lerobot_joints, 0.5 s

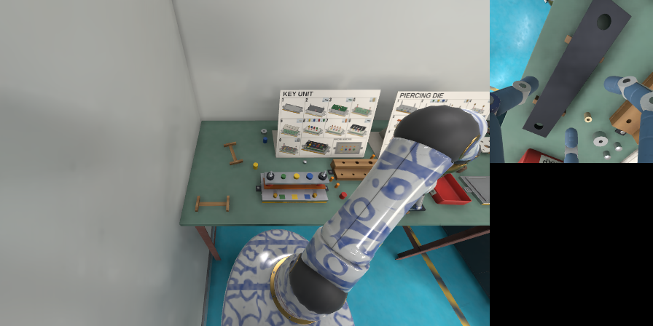R joints 37 38 -26 92 19 56 -70, 343 -415 70, 0 1 -100, 100 0 0, 87, tips 0 -52 147, 45 26 146, -45 26 146. Torso joints 521. Base. Camera 15 151 688, 61 0 -79, 0 -100 0
{"j1.pos": 37.3, "j2.pos": 37.5, "j3.pos": -26.2, "j4.pos": 91.8, "j5.pos": 19.0, "j6.pos": 55.6, "j7.pos": -69.9, "grip.pos": 61, "thumb_x.pos": 0.0, "thumb_y.pos": -51.7, "thumb_z.pos": 146.7, "index_x.pos": 44.8, "index_y.pos": 25.8, "index_z.pos": 146.4, "middle_x.pos": -44.7, "middle_y.pos": 25.8, "middle_z.pos": 146.4, "t1.pos": 520.6, "forward.pos": 0.0, "left.pos": 0.0, "turn_left.pos": 0.0}

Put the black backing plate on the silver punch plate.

{"j1.pos": 37.4, "j2.pos": 38.2, "j3.pos": -25.9, "j4.pos": 92.3, "j5.pos": 19.3, "j6.pos": 54.4, "j7.pos": -70.1, "grip.pos": 62, "thumb_x.pos": 0.0, "thumb_y.pos": -52.4, "thumb_z.pos": 145.9, "index_x.pos": 44.6, "index_y.pos": 26.2, "index_z.pos": 146.3, "middle_x.pos": -44.6, "middle_y.pos": 26.3, "middle_z.pos": 146.3, "t1.pos": 520.5, "forward.pos": 0.0, "left.pos": 0.1, "turn_left.pos": 0.0}
